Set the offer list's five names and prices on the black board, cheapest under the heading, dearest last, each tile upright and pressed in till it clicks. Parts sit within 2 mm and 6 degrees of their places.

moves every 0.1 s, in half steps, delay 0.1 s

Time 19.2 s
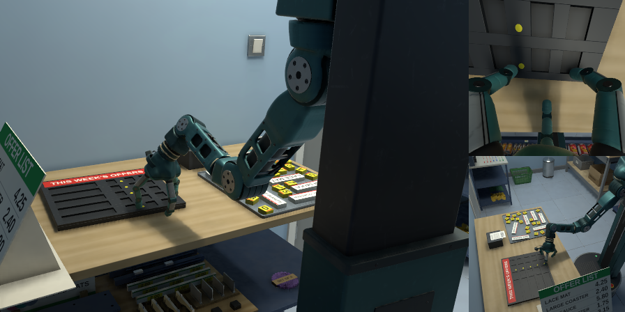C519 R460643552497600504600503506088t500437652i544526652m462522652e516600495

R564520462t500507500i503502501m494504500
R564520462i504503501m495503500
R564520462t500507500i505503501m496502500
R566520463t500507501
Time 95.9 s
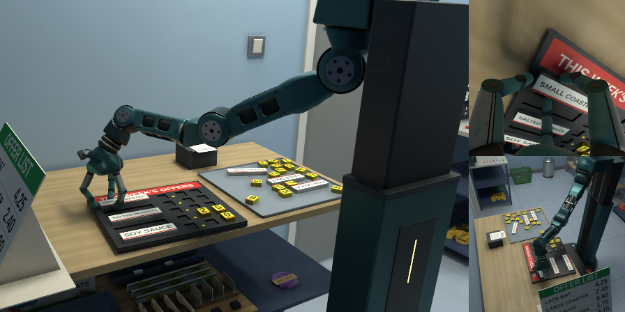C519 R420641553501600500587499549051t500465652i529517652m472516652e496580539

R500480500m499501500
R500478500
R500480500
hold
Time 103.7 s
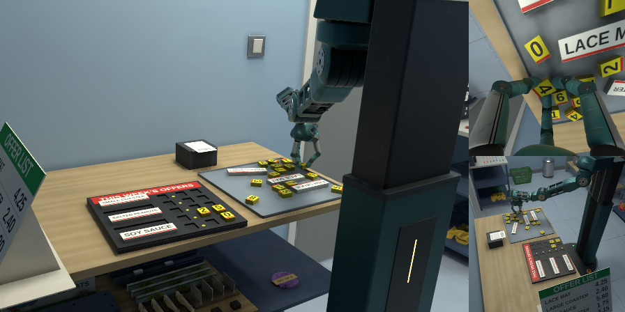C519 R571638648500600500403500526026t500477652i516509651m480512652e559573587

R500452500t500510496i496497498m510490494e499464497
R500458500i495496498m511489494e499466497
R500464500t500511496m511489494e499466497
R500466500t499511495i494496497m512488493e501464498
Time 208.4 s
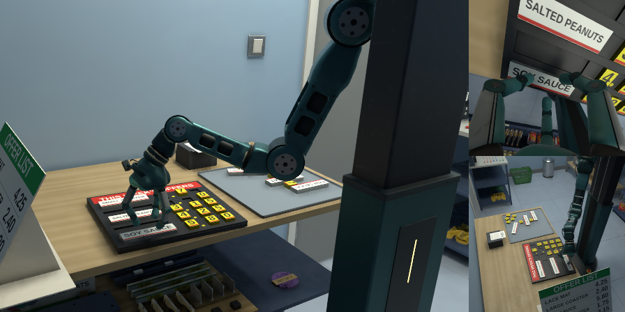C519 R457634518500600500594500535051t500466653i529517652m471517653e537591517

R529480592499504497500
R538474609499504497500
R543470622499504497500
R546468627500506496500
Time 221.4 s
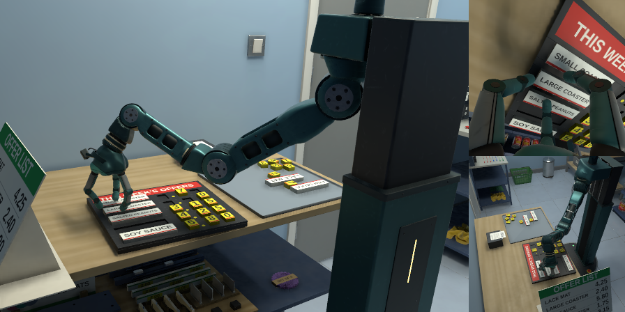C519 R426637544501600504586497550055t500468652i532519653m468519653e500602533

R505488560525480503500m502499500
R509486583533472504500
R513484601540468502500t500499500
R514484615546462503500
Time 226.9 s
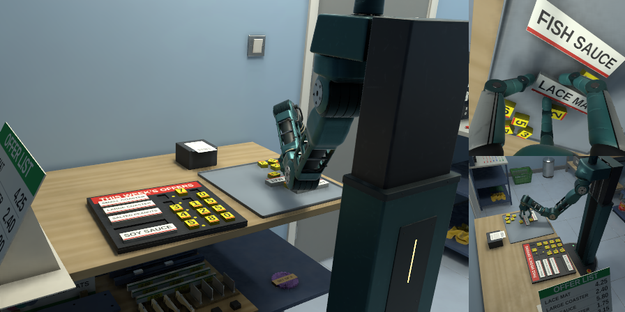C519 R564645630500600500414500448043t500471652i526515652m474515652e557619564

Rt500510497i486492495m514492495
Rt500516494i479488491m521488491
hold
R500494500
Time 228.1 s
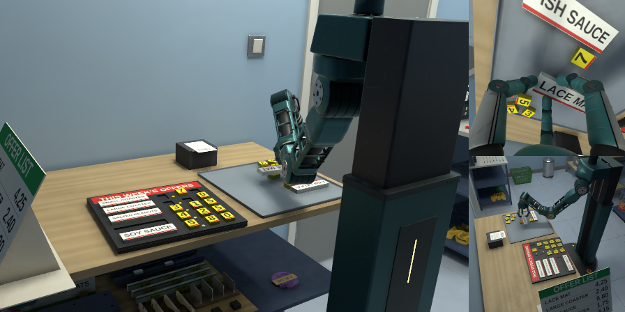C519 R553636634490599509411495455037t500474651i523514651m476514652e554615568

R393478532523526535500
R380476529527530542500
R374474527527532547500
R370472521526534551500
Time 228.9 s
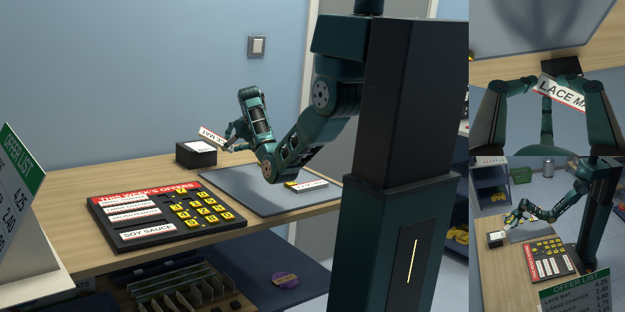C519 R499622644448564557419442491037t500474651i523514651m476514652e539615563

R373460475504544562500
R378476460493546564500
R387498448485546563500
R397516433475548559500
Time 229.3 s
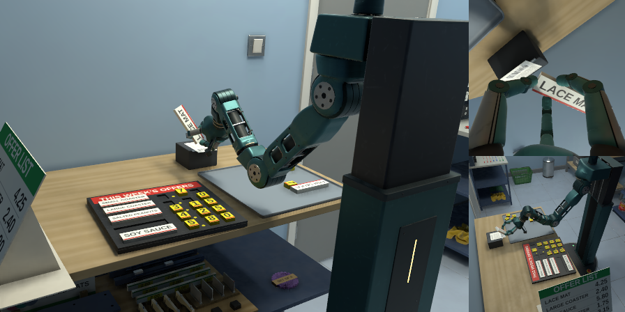C519 R472616637447541574454412515037t500474651i523514651m476514652e529616555

R407526417468548556500
R419530405461550551500
R429530396454550547500
R437528386451550543500
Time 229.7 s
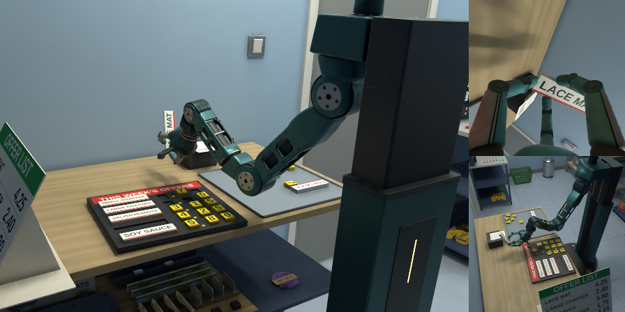C519 R453622617460544581502413549037t500474651i523514651m476514652e521616546

R445524380449548538500
R454520375447546531500
R461516372448546525500
R469512368447544520500
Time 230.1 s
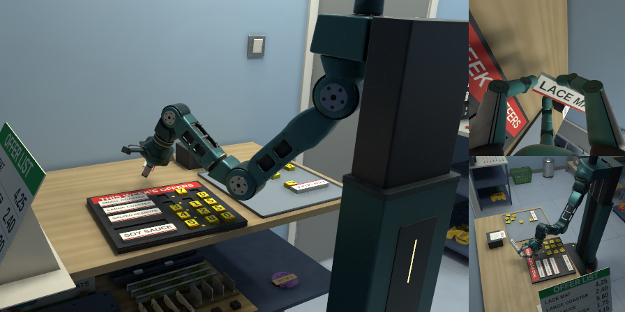C519 R442628590475565572542441569037t500474651i523514651m476514652e514615537

R474508366447542516500i481490491m520490490
R482508367445540509500
R489510367445538503500
R495512367449536500500
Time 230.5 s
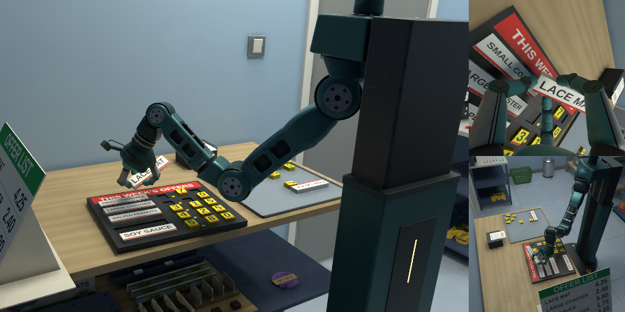C519 R438630560487588547567473569037t500474651i523514651m477514651e509613530

R499514369449534498500
R502514379453532495500i481490491m520490491
R503514392459528495500
R504512412465524495500i481490491m520490491
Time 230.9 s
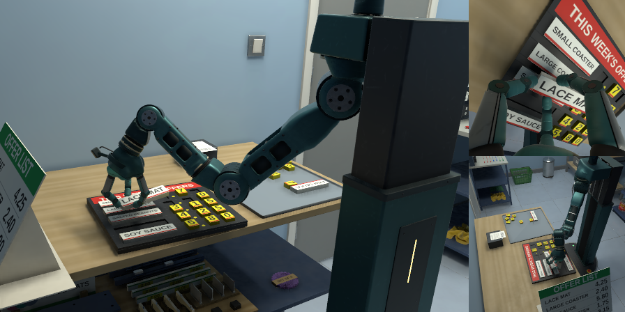C519 R437634532497599516582493557037t500474651i523514651m477514651e507613523

R505512431472518496500i481490491m520490491
R503512452481512495500i481490491m520490491
R503512469488508498500i481490491m520490491
R502514484494504500500i481490491m520490490
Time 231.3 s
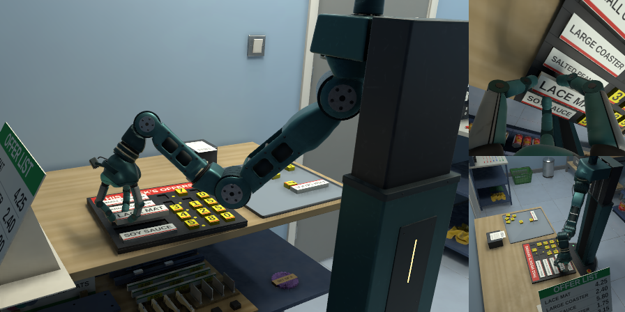C519 R438636520500600501587499549037t500474651i523514651m477514651e508614521

R502516494i480490491m520490490
R500514500i480490491m520490491
R499508502t500512495i480490491m520490491
R499504502i480491491m520490491
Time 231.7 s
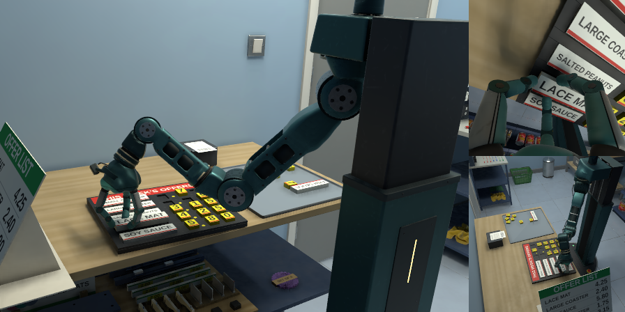C519 R438639519500600500588500548037t500474651i523514651m477514651e510615520

Ri480491491m520490490
Ri480491491m520490490
Ri480491491m520490491
R500500500i480491491m520490491
Ri480491491m520490491
Ri480491491m520490491
R503502499501498498500i480491491m520490491
R503506499501498496500i480491491m520490491
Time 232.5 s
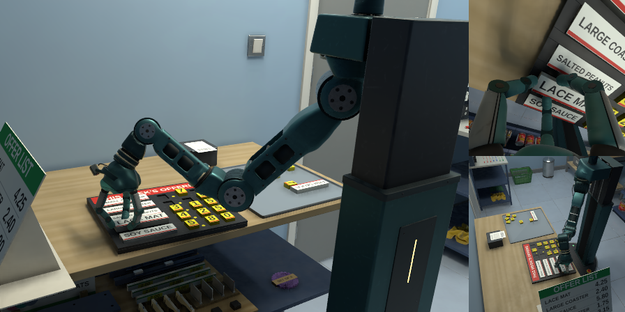C519 R438640519501600500587499549037t500474651i523514651m477514651e510615520

R501506498i480491491m520490491
R500504500i480491491m520490491
R500504500i480491491m520490491
R500504500i480491491m520490491
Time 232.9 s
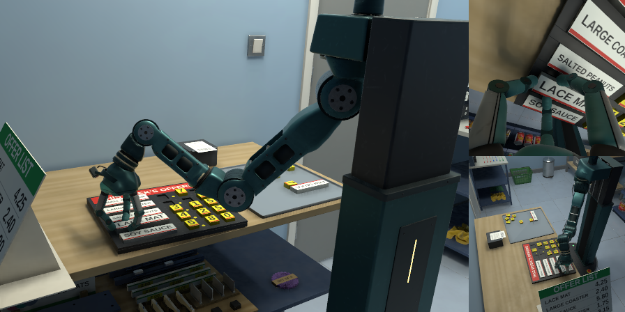C519 R438641519502600501587498549037t500474651i523514651m477514651e510615520

R500504500i480491491m521490491
R500506500i480491491m521490491
Ri480491491m521490490
Ri480491491m521490490
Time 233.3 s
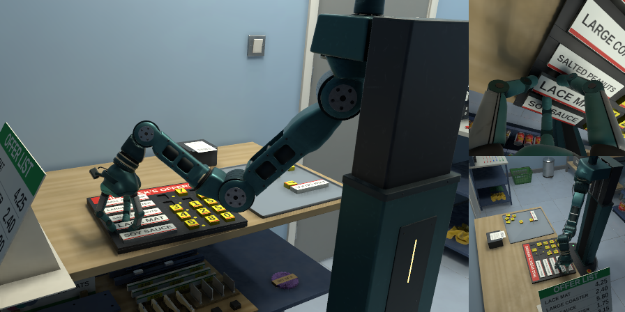C519 R438642519502600501587498549037t500474651i523514651m477514652e510616520

Rt500512496i480491491m521491490
Ri480491491m521491490
Rt500509497i485493494m516493493
Rt500503499i495498498m506497498
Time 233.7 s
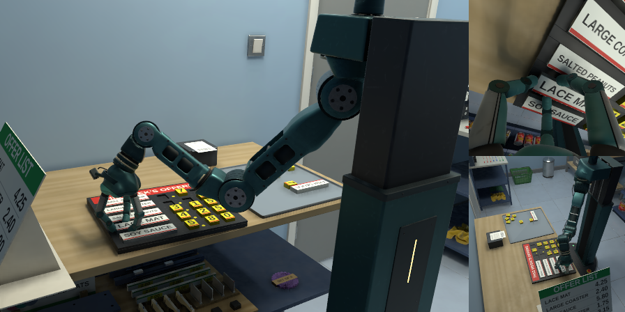C519 R438642519502600501587498549038t500473652i524514652m476514652e510616520

Rt500499500i501500500m499500500
R500502500m499501500
Rt500498499i502501500m498501500
Rt500498499i502501500m498501500
Rt500497499i504502500m496502500
Rt500498500i504503500m495503500
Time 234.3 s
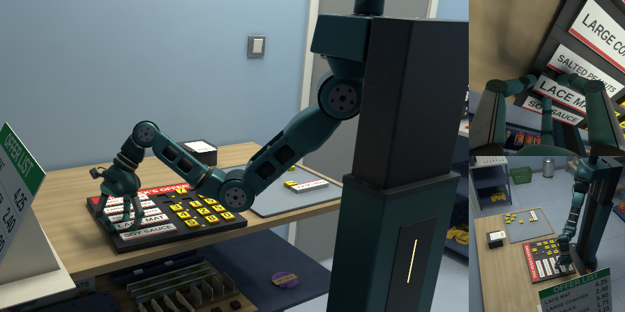C519 R438642519502600501587498549041t500471651i525514651m476514651e510616520

Ri505503501m495503501
Rm495503501
R500502500i506503502m494503502
R500500500i506504502m493504502
Ri507504502
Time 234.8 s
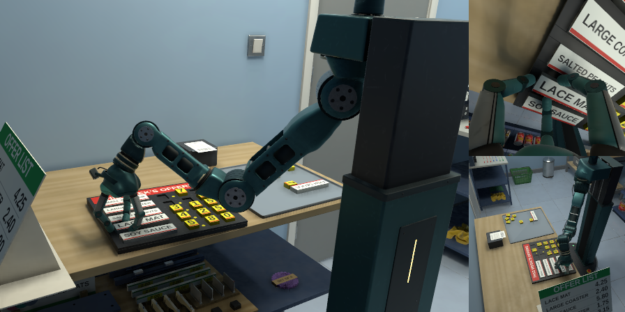C519 R438642519502600501587498549043t500469651i525515651m475514651e510615520

R498498499i507504502m493504502
R498494499i507504502m492504502
R500488500i507504502
R500480500i507504502m492504502
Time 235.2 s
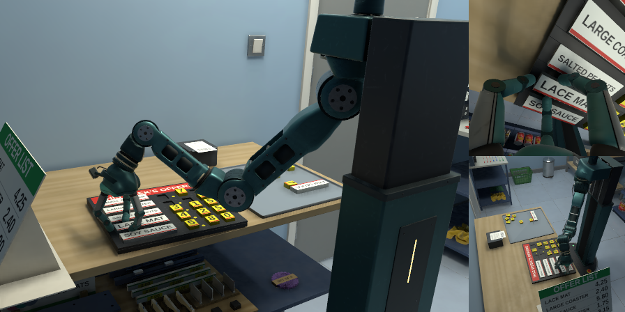C519 R438641519502600501587498549044t500469651i526515651m474515651e510615520

R500474500
R502480501t500499501i501500500m499500500
R500490500t500498501i497499499m503498499
Rt500498501
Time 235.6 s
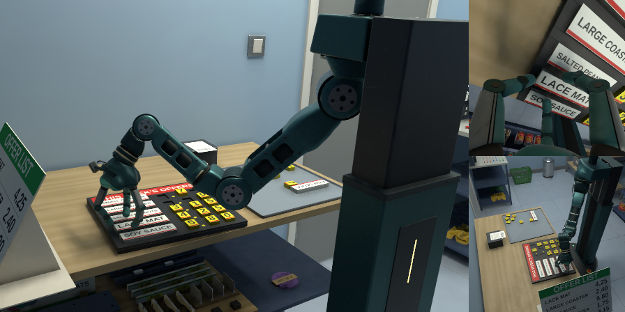C519 R438637519502600501587498549054t500468651i532519653m468519653e508614520

Rt500498501i498499500m502499500
hold
R501498503502500501500t500502500i498499500m502499500
R499498515506496500500t500504500i496498500m504498500
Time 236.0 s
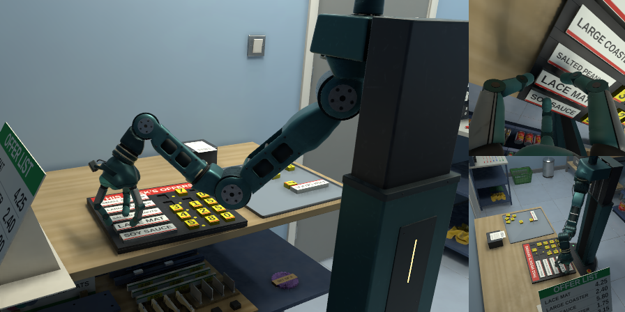C519 R438636519502600501587498549051t500467652i530517652m470517652e508614520

R496496528512492502500t500501500i499499500m502499500
R491494550519488507500t500504499i494497498m506497498
R490490571527482508500t500502500i498499500m502499500
R490488593535478509500t500505499i495497499m505497499
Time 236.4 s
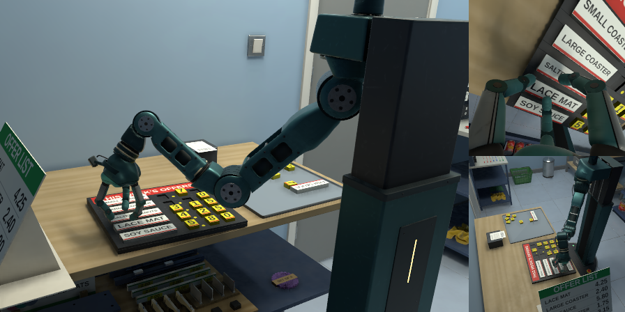C519 R437635530497599515583494556041t500471652i525514651m475514651e507613522

R490486610539474509500t500510497i488493496m512493496
R494486622545470506500t500499501i501500501m499500501
R496486629550466504500
R502488629551464500500t500494502
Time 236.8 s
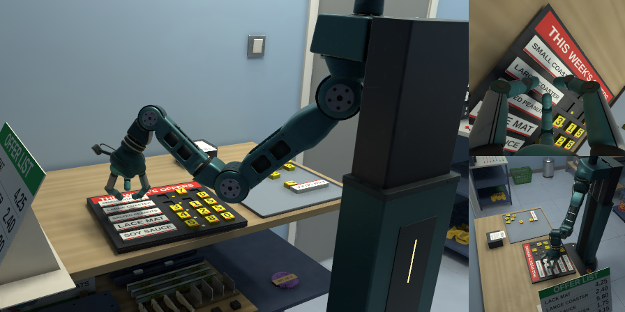C519 R435632557486589544569477568036t500473652i522513652m478513652e509613529

R506488629553462497500
R510484630554458493500
R515478630556456487500
R523476629557454481500
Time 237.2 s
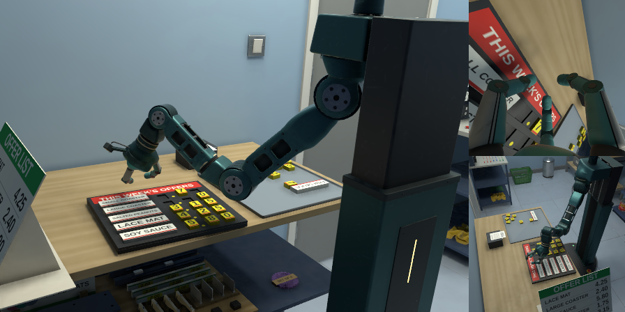C519 R437628586473567570545445570041t500471653i525514653m475514653e513614536

R529474625557450475500
R533474620555448468500
R538472613555446463500
R546474603550444459500
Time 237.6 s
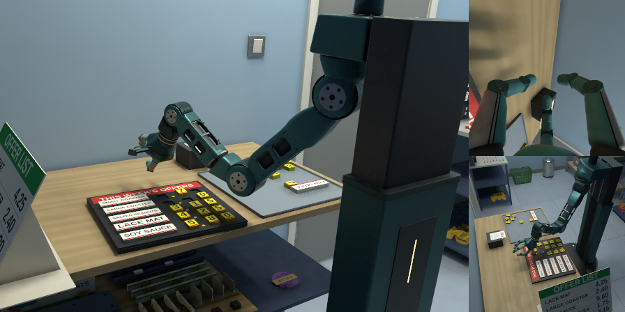C519 R445621612457544579504414550041t500471653i525514653m475514653e518615545

R552478593547444456500
R558480584542446452500
R567482577538448446500
R578486564532450444500
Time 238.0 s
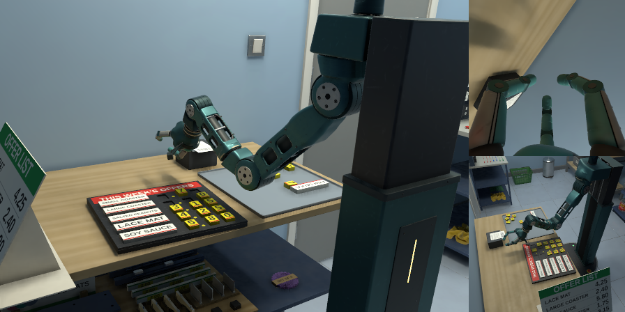C519 R458617631441540570457411514041t500471653i525514653m475514653e524614554

R591490552527450440500
R608498542518452436500
R619510531510456435500
R621532525503458437500
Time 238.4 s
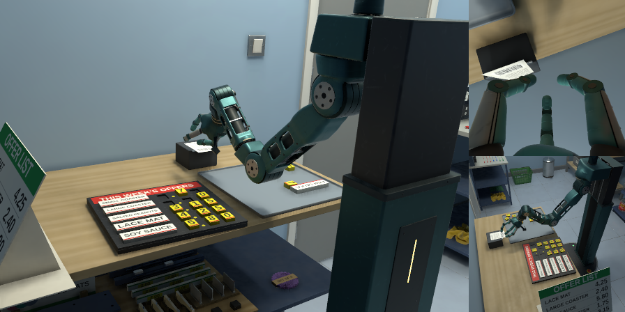C519 R481617640441559555422440481042t500471653i525514653m475514653e531612562

R619548520496458438500
R617554513489460440500
R619550503484462442500
R621542493480466447500
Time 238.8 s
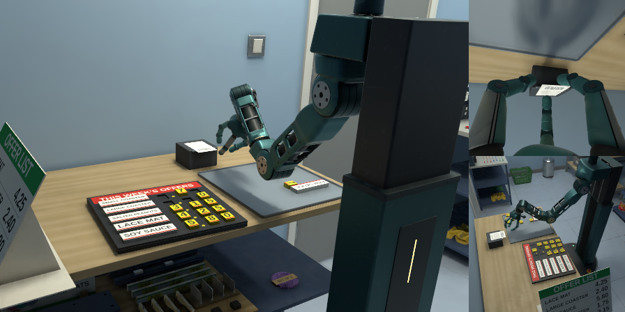C519 R508628642459585533413474459042t500471653i525514653m475514653e539612567

R623536485477468448500
R615526480477470455500
R602518479476472461500
R584514481481478467500
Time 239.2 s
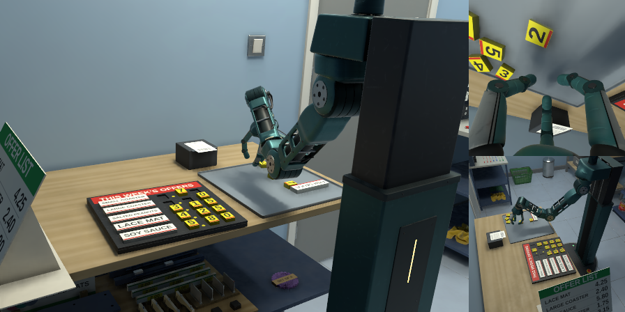C519 R534635637485598510419494442042t500471653i525514653m475514653e546613569

R566512485484484475500
R547510488489490483500
R531510492494492489500
R514512497496496494500
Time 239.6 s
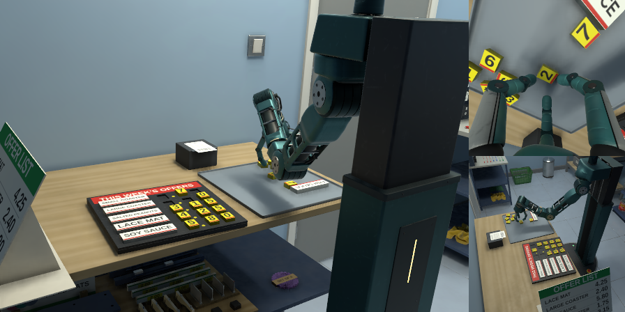C519 R545637634499600500424499435042t500471653i525514653m475514653e549614568

R503514499
R500512500
R500508500
R500504500
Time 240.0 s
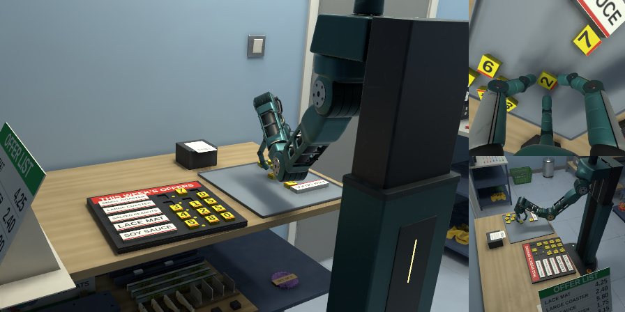C519 R546640634500600499424499434042t500471653i525514653m475514653e549614568

hold
hold
R499512497503502499500
R497524497
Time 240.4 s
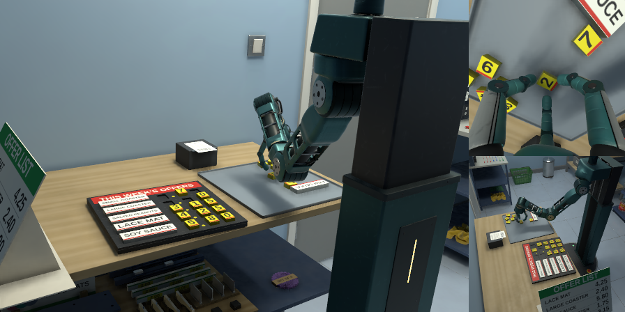C519 R546641634500600500424500435042t500471653i525514653m475514653e549615567

R497522497
R498516499
R500508500
hold
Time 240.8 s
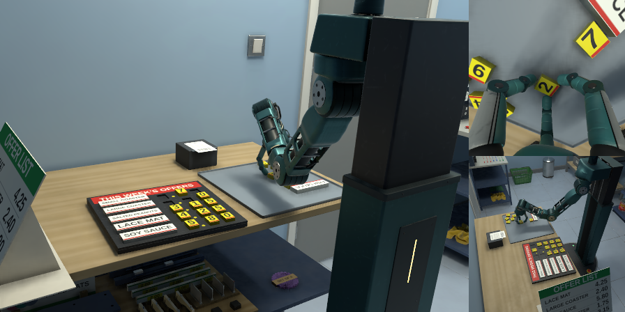C519 R545645634500600500424500435042t500471653i525514653m475514653e549616565

R500500500500502500500
hold
hold
Rt500503500i497498500m503498500
Rt500509500i492496500m508496500
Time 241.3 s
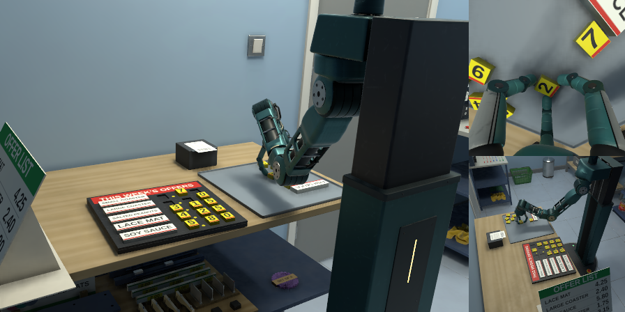C519 R545645633500600500423500436041t500471653i525514653m475514653e549616565

Rt500502499i497498499m503498499
Rt500506498i492496497m508496497
Rt500509496i489493494m511493494
Rt500511496i486492494m514492494
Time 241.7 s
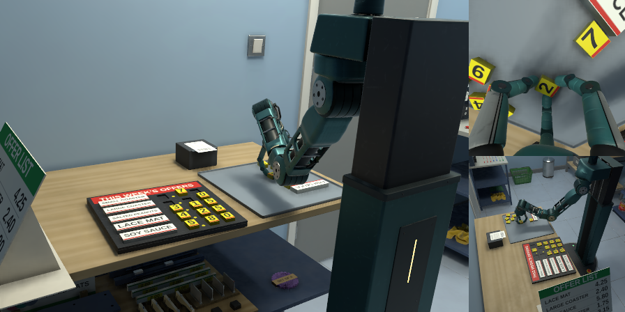C519 R545645634500600500423500436031t500476652i521512652m479512652e549616565

R500498500
R500494500
R500486500
R500478500i487493494
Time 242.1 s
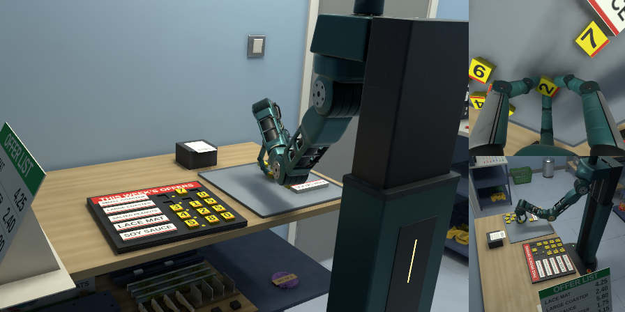C519 R545643634500600500423500436029t500478652i520511652m480511652e549616566

R498472499500498500500
R488468493500494500500
R473468487500490500500
R452472475497482501500
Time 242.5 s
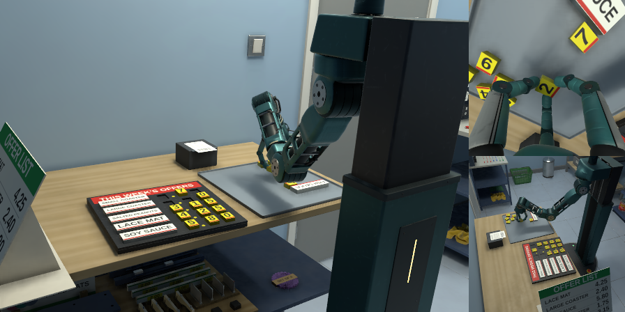C519 R542637632500600500426500433029t500478652i520511652m480511652e547614567

R434476464497474501500
R413478452497466501500
R399480440497458501500
R388484429499454502500
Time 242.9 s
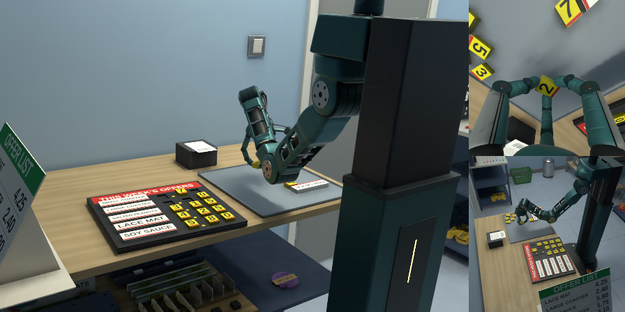C519 R524632622500600499445499416029t500478652i520511652m480511652e539615563

R386488422499452502500
R388492417499452502500
R392496412499452502500
R397500405500452500500
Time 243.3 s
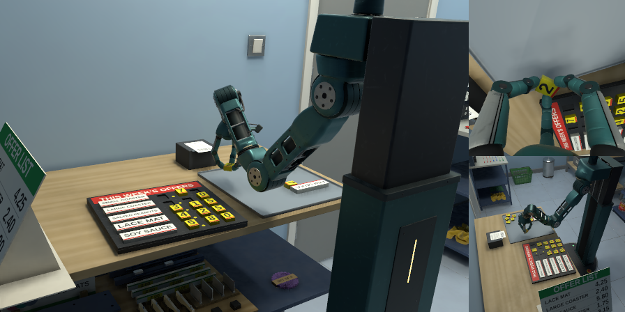C519 R500630605500600499478499402029t500478652i520511652m480511652e529617553

R401504400500450500500
R407508396500450500500
R412510395499452502500
R418512402499454502500
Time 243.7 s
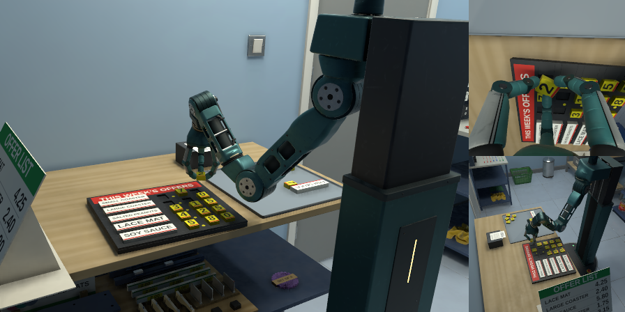C519 R479631583500600500516500401029t500478652i520511652m480511652e522619540

R427516412499456502500
R441516426499462502500
R454514442499470502500
R467514462499480502500
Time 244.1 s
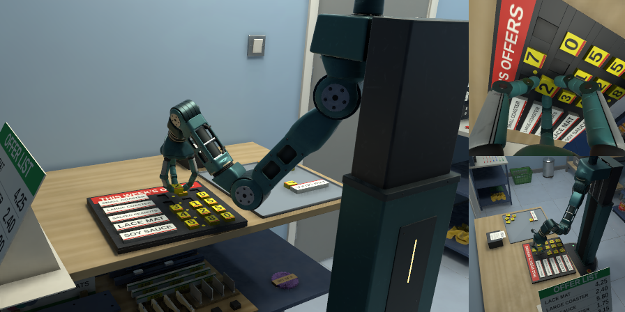C519 R465635566500600500543500410029t500478652i520511652m480511652e519620532

R480514475499486502500
R492514488i487494494m513494494
R497516497i487494494m513494494
R500514500i487494494m513494494
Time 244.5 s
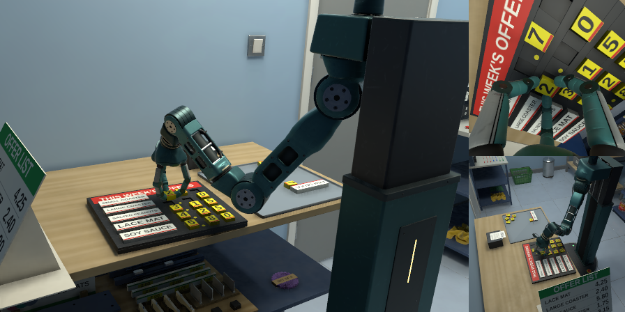C519 R462638563499600500549500413029t500478652i520511652m480511652e520621530

R500510500i487494494m514494494
Ri487494494m514494494
R500502500i486494494m514494494
Ri486494494m514494494
